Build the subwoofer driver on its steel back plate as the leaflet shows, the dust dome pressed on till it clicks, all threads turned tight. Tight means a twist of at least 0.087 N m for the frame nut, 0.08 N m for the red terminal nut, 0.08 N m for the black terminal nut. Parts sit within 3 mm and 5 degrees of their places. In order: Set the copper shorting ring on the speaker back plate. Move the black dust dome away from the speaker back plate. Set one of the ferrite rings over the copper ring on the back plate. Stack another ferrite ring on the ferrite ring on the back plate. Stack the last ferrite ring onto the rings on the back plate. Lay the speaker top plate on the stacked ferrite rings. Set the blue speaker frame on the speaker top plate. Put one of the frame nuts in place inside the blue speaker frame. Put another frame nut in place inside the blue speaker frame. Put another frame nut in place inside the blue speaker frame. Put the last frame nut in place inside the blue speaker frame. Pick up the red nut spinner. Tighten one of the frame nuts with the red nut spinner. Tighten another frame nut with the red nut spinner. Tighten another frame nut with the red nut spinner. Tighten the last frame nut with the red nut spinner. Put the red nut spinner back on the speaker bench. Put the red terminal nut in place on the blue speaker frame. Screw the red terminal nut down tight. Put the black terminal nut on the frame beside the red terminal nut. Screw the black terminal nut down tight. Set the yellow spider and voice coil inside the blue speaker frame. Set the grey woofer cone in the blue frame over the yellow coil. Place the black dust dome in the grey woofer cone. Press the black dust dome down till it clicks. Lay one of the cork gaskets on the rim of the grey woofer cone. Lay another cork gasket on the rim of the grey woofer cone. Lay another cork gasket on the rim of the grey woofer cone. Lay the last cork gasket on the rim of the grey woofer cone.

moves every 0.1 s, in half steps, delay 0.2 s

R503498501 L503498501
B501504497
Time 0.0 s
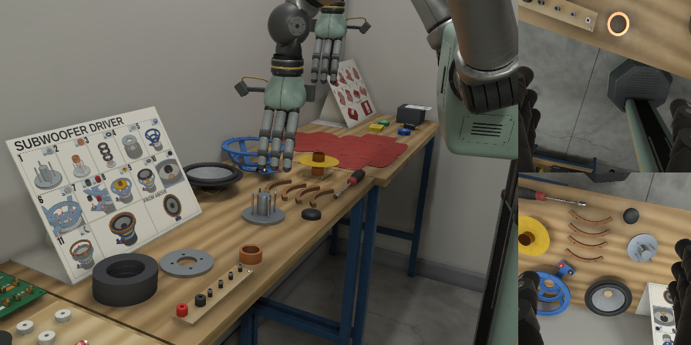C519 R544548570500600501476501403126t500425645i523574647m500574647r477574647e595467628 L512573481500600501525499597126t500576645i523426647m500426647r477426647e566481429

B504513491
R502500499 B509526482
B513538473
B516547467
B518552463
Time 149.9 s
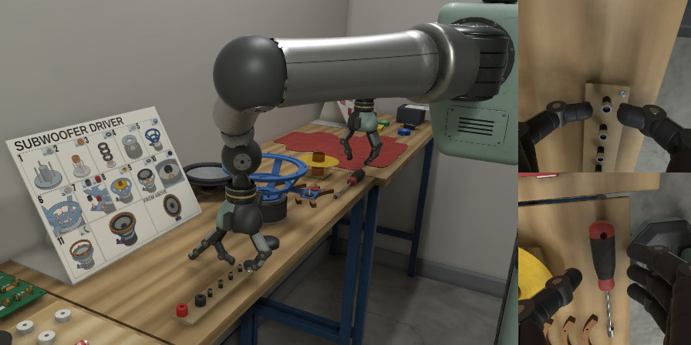C519 R579618623500600499588500452044t500468645i523530647m500530647r477530646e647518633 L493634474500600501589500455021t500520629i523399631m500482630r477401632e499528409

L502476499i500497497
L501468497
L501466497
L501474497
L501488497
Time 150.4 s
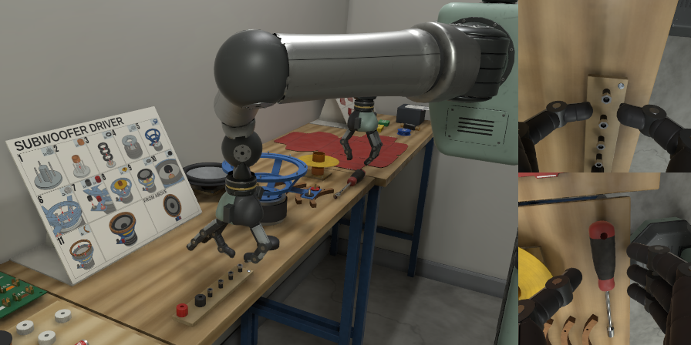C519 R579618623500600499588500452044t500468645i523530647m500530647r477530646e647518633 L493628474500600501589501454021t500520629i523400631m500482630r477398629e500525407

L502496499
hold
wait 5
Lt500502502i500498498m500497502r500501501
Lt500513512i500505504m500486511r500508507
Lt500532518i500515510m500466517r500518513
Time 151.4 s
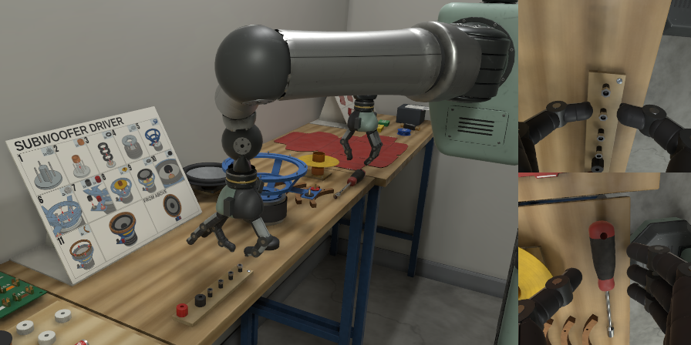C519 R579618623500600499588500452044t500468645i523530647m500530647r477530646e647518633 L493626474500600501589500454021t500520629i523400631m500481631r477398629e500525407

Lt500546515i500522513m500457514r500524515
Lt500543506i500518509m500462506r500521512
Lr500514506
Lt500515497i500503500m500488499
Li500501499m500493498r500503501
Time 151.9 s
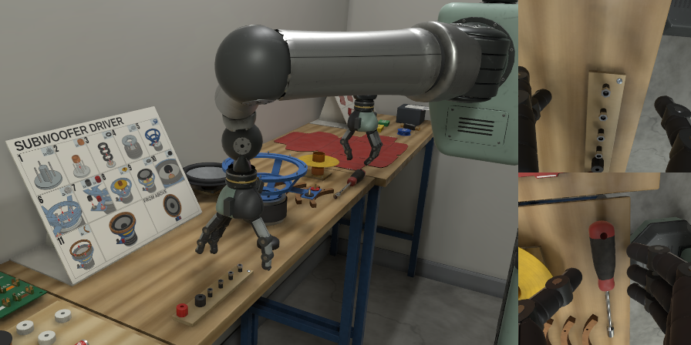C519 R579618623500600499588500452044t500468645i523530647m500530647r477530646e647518633 L493626474500600501589500454119t500569647i523425647m500433648r477423646e500525407

Lm500496499
Lt500500498m500503500r500504500
Lt500489504i500515505m500516505r500516505
Lt500475508i500516505r500516505
Lt500475507i500516504m500516504r500516504
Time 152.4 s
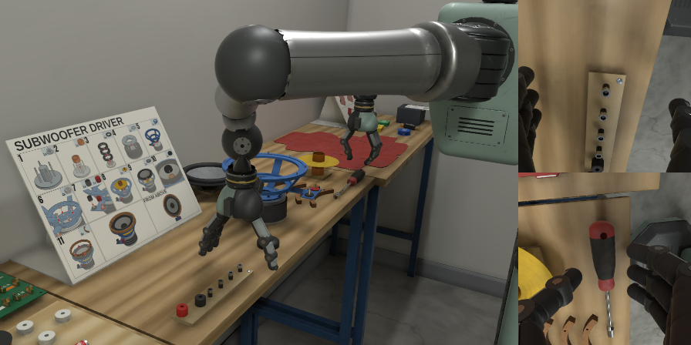C519 R579618623500600499588500452044t500468645i523530647m500530647r477530646e647518633 L493626474500600501589500454124t500573645i523429647m500431648r477431647e500525407

Lt500478505i500516503m500516503r500516503
Li500516502m500516502r500516502
Lt500490500i500516501m500516501r500516501
Lt500492499i500516500m500516500r500516500
Lt500493499i500516499m500514499r500516499
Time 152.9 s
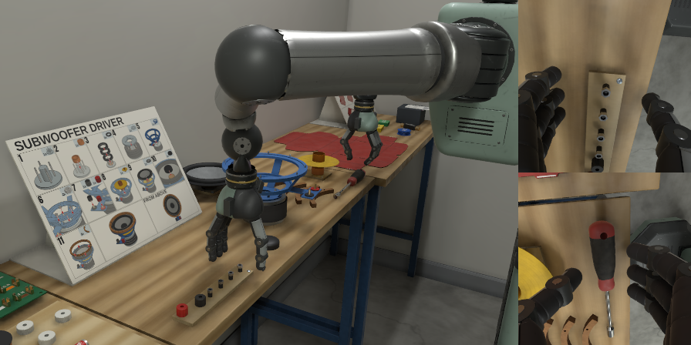C519 R579618623500600499588500452044t500468645i523530647m500530647r477530646e647518633 L493626474500600501589500454073t500546653i523455653m500456653r477456653e500525407

Lt500491499i500516499m500512499r500516499
Lt500489498i500515498m500509498r500516498
Lt500489497i500512497m500507498r500516497
Lt500490497i500508497m500505498r500515496
Lt500490496i500506497m500505498r500512496
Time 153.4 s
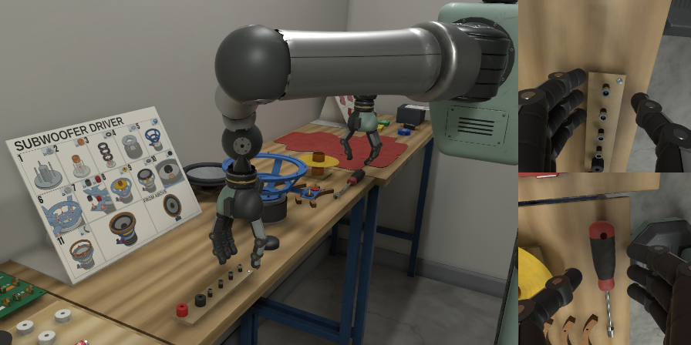C519 R579618623500600499588500452044t500468645i523530647m500530647r477530646e647518633 L493626474500600501589500454042t500533651i523477651m500473651r477479651e500525407

Lt500490495i500506497m500505497r500515494
Lt500492496m500505498r500514494
Lm500504498r500514494
Lr500513493
Lm500502499r500512493
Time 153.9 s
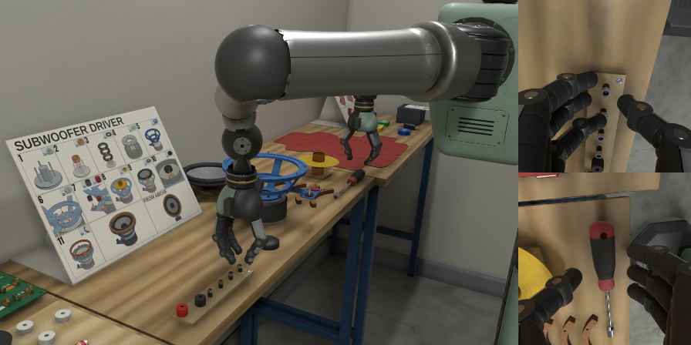C519 R579618623500600499588500452044t500468645i523530647m500530647r477530646e647518633 L493626474500600501589500454023t500521645i523485647m500480648r477500643e500525407

Lr500508494
Lr500506495
Lr500504495
Lr500503496
Lr500502496
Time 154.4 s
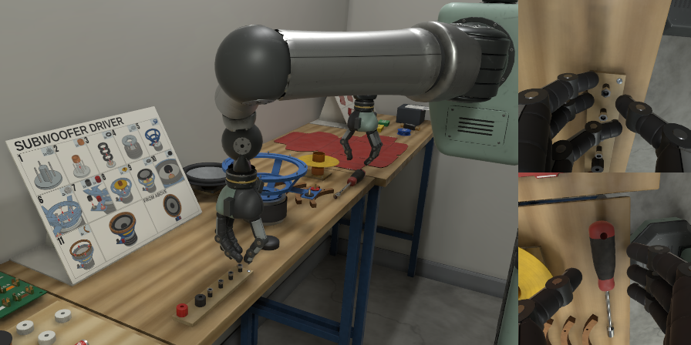C519 R579618623500600499588500452044t500468645i523530647m500530647r477530646e647518633 L493626474500600501589500454020t500520645i523485647m500482647r477513634e500525407

Lr500502496
Lr500502496
Lr500502496
Lr500502496
Lr500502496
Lr500502496
Lr500501496
Lr500501496
Lr500501496
Lr500501496
Lr500501496
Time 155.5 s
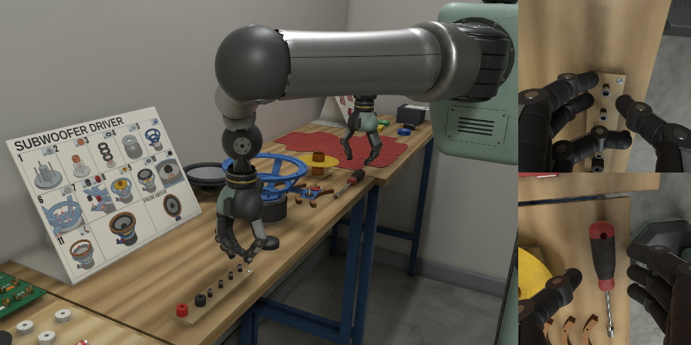C519 R579618623500600499588500452044t500468645i523530647m500530647r477530646e647518633 L493626474500600501589500454020t500520645i523485647m500482647r477520619e500525407

Lr500501496
Lr500501496
Lr500500496
Lr500500496
L501486497r500500496
L501464497501500504500r500500495
L501462497502500506500
L503478497r500500498
L501492497
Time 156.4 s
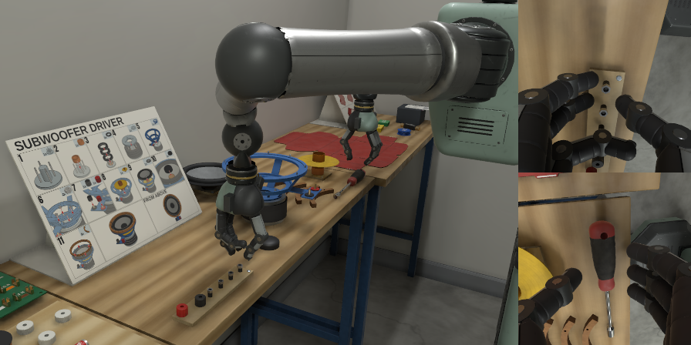C519 R579618623500600499588500452044t500468645i523530647m500530647r477530646e647518633 L493621474498600502589502454020t500520645i523485647m500482647r477520609e501523405

hold
L500498500
hold
hold
hold
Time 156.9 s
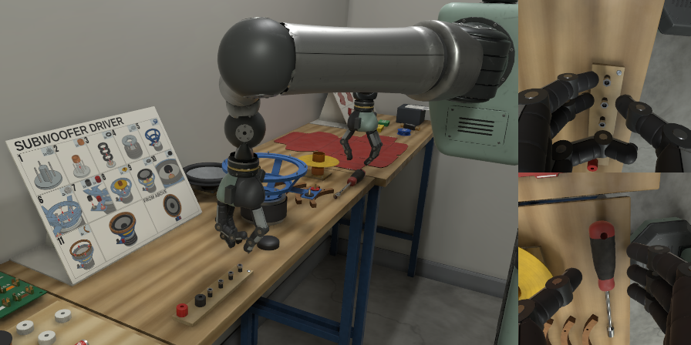C519 R579618623500600499588500452044t500468645i523530647m500530647r477530646e647518633 L493620474498600502589503454020t500520645i523485647m500482647r477520608e501522405

L503518497501500502500
L504538499
L504542499e495514510
L501534497
L502526499
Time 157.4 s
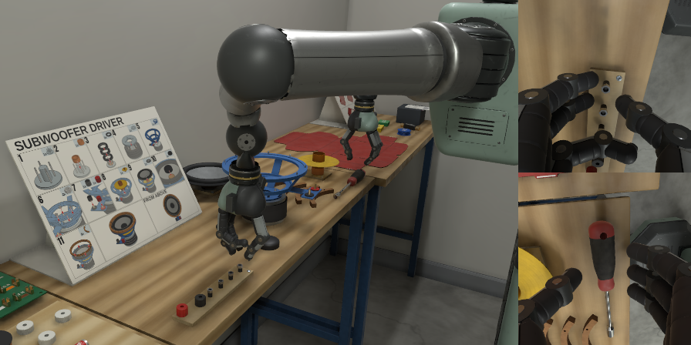C519 R579618623500600499588500452044t500468645i523530647m500530647r477530646e647519633 L493626474497600502589503454020t500520645i523485647m500482647r477520608e500525406

L504520499
L502510499
L501504497
hold
hold
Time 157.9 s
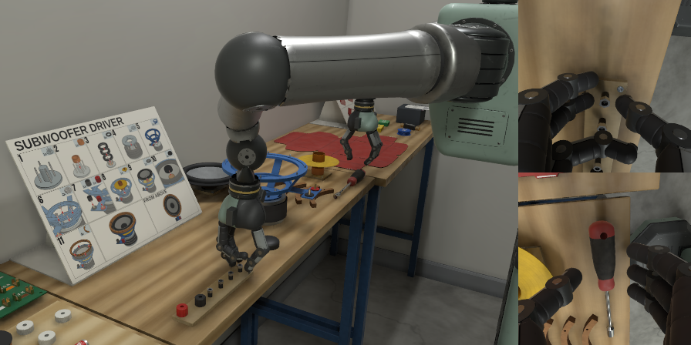C519 R579618623500600499588500452044t500468645i523530647m500530647r477530646e647519633 L493631474497600502589504454020t500520645i523485647m500482647r477520608e500527407

hold
Lt500491500m500508500
hold
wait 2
Lt500496500m500504499
Lt500495499m500507498
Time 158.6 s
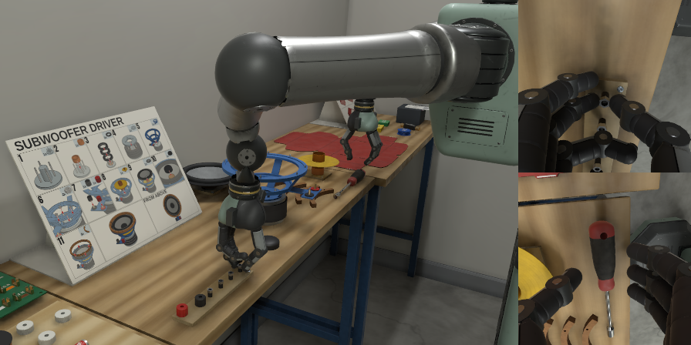C519 R579618623500600499588500452044t500468645i523530647m500530647r477530646e647519633 L493631474497600502589504455008t500513645i523485647m500488648r477520608e500527407

Lt500494498m500509496
Lt500493497m500510495
Lm500511495
Lt500492496m500512495
hold
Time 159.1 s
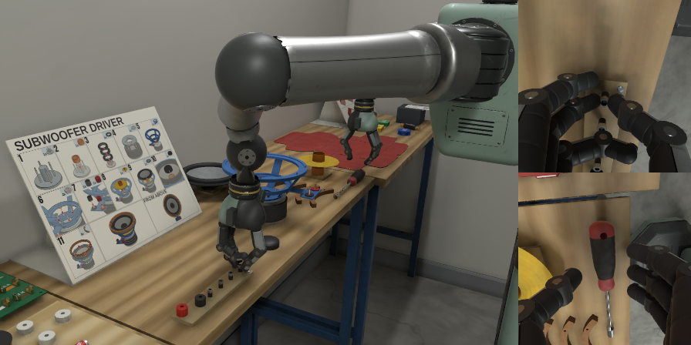C519 R579618623500600499588500452044t500468645i523530647m500530647r477530646e647519633 L493631474497600502589504455006t500512646i523485647m500489647r477520608e500527407

hold
L502496499
L502494499
hold
L501498497
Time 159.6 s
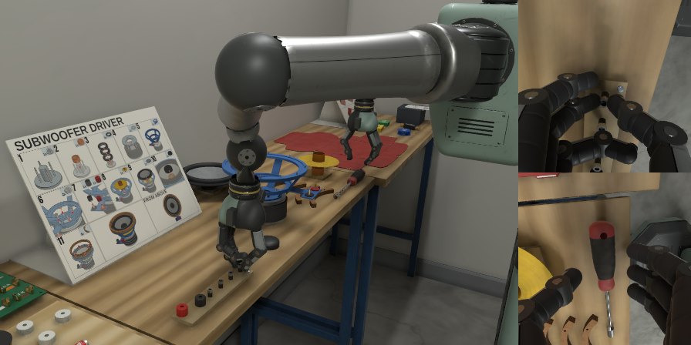C519 R579618623500600499588500452044t500468645i523530647m500530647r477530646e647519633 L493631474497600502589504455005t500511645i523485647m500489647r477520608e500527407

hold
hold
L501492497
L502482499
L501462502500504500500
L501440508500508500500
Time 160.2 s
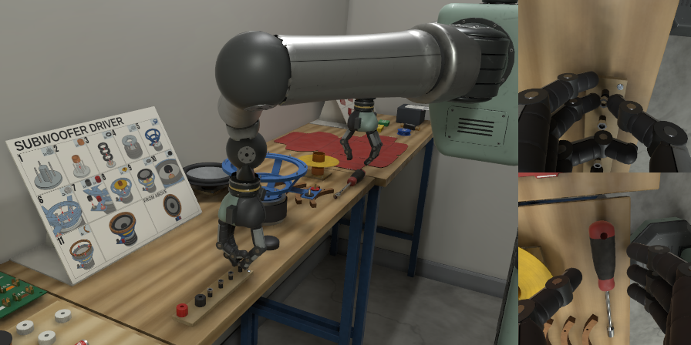C519 R579618623500600499588500452044t500468645i523530647m500530647r477530646e647519633 L493629474497600502589504455005t500511645i523485647m500489647r477520608e500526406

L503418527498514501500e491450524
L505406547498522501500e486424547
L506410568497528499500e484412571
L507424582497530499500e488410589
L507434595499532498500e492426600
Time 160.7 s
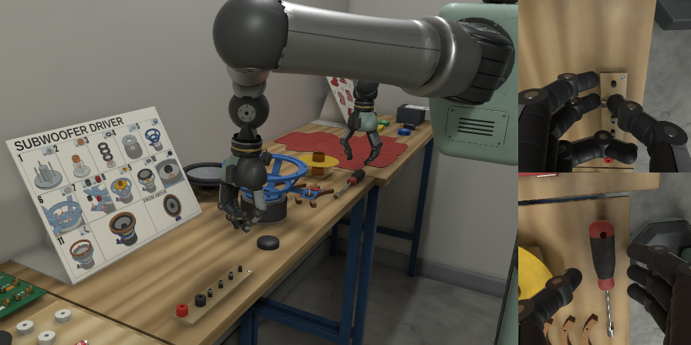C519 R579617623500600499588500452044t500468645i523530647m500530647r477530646e647518633 L494607484497600502580503440005t500511645i523485647m500489647r477520608e498510415

L507446603499536498500e493452604
L509456609499538498500e497468609
L510466611499536498500e502476611
L509476613499534498500e506484612
L509484613501532497500e512492612
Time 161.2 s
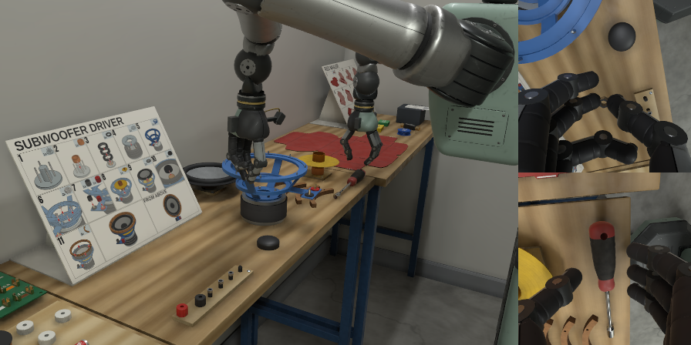C519 R579618623500600499588500452044t500468645i523530647m500530647r477530646e647519633 L496594514499600501555501417005t500511645i523485647m500489647r477520608e497496444

L508500611502530499500e519502612
L509516607500526500500
L507536578500520500500
L505554545502512499500
L501564516503506501500
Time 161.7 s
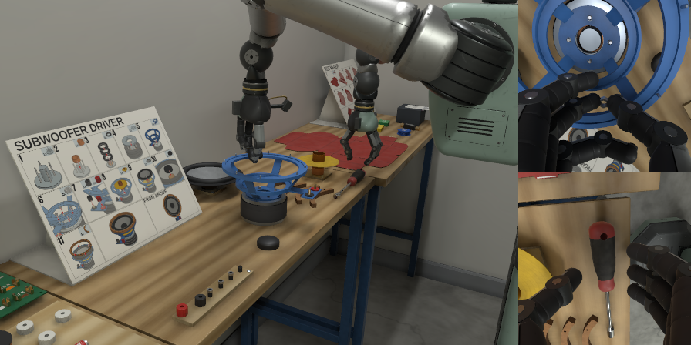C519 R579618623500600499588500452044t500468645i523530647m500530647r477530646e647519633 L499596543501600500532500405005t500511645i523485647m500489647r477520608e502498473

L500566500
L501560496502500499500
L501550496
L501528497
hold
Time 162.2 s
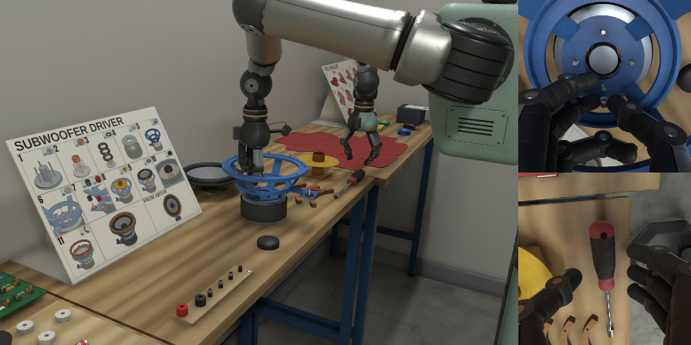C519 R579618623500600499588500452044t500468645i523530647m500530647r477530646e647519633 L499613545501600501529501404005t500511645i523485647m500489647r477520608e501509477

hold
hold
hold
hold
hold
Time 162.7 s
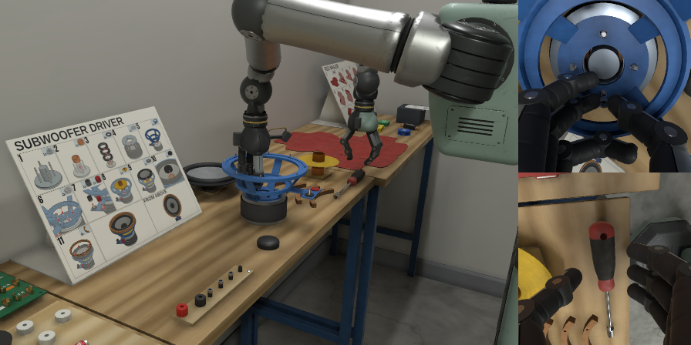C519 R579618623500600499588500452044t500468645i523530647m500530647r477530646e647519633 L499614545501600501529501404005t500511645i523485647m500489647r477520608e501510477

L501498496
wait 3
L501496497
L501492497
hold
hold
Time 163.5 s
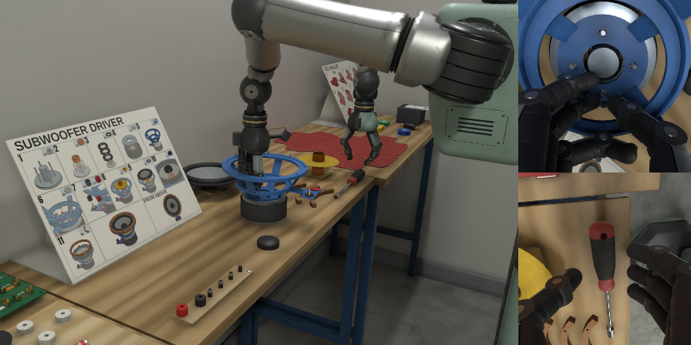C519 R579618623500600499588500452044t500468645i523530647m500530647r477530646e647519633 L498613545501600501529501404005t500511645i523485647m500489647r477520608e501509477

hold
L501474497
L501448497
L501436497
L500436494
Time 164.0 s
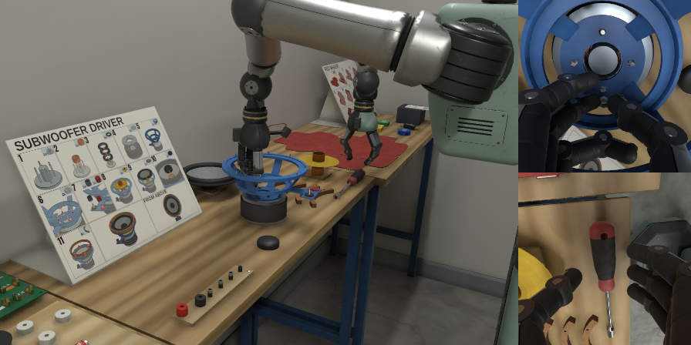C519 R579618623500600499588500452044t500468645i523530647m500530647r477530646e647519633 L498608545501600501529501404005t500511645i523485647m500489647r477520608e501506476

L499432485500496500500
L499434471501490502500e506452473
L497452435501484502500e500448443
L495474403501478502500e487468412
L495498384503472503500e480496397
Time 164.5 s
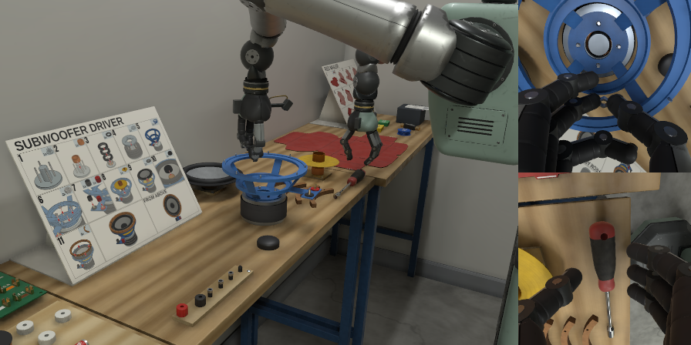C519 R579618623500600499588500452044t500468645i523530647m500530647r477530646e647518633 L498591538499600502536502407005t500511645i523485647m500489647r477520608e501494466

L493516380503468503500e483512392
L494532382501466504500e486524397
L495542386501464504500e491530398
L495548392503464503500e496536402
L495556392503464503500
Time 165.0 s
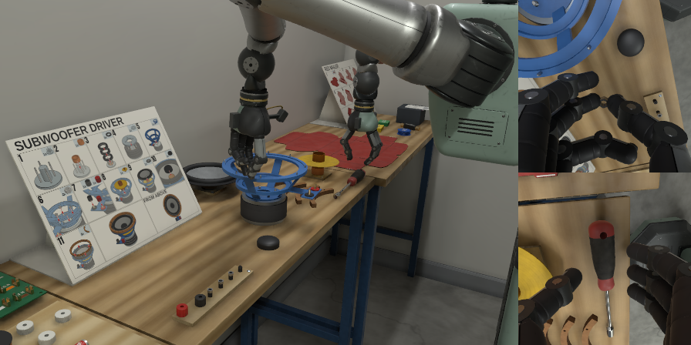C519 R579617623500600499588500452044t500468645i523530647m500530647r477530646e647519633 L496597507496600503563505422005t500511645i523485647m500489647r477520608e497497436

L496562396503464503500
L496572400503466503500
L497580415505472503500
L499582435505478503500e514564440
L500576456503484501500e507556466
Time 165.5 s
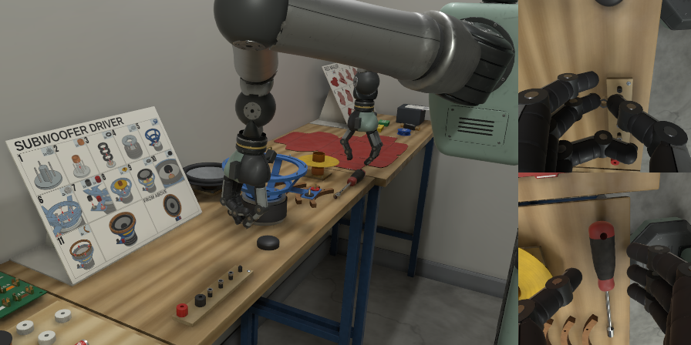C519 R579617623500600499588500452044t500468645i523530647m500530647r477530646e647518633 L494615480492600505584510446005t500511645i523485647m500489647r477520608e500511410

L500556481501492502500e501546489
L501530496501496502500
hold
L502498499
hold
